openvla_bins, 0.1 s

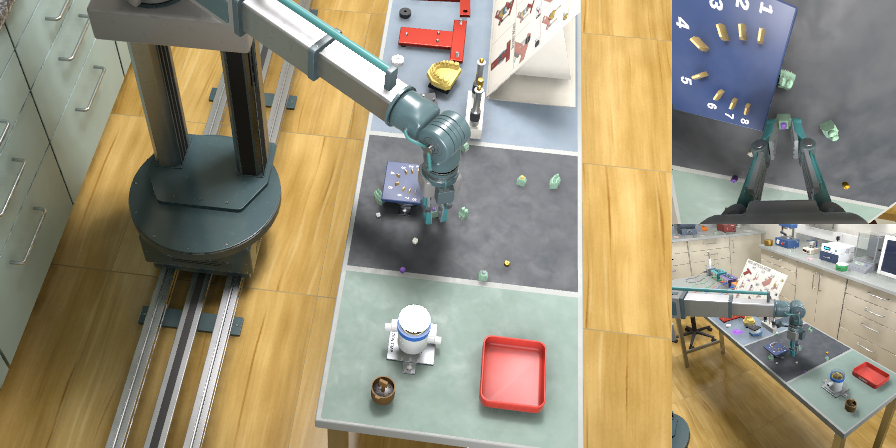R 194 -20 1870, 1 60 80, 98 -16 11, 17. Base. Camera 2367, -1 -60 -80

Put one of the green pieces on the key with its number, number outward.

128 123 122 128 128 128 41 128 128 128
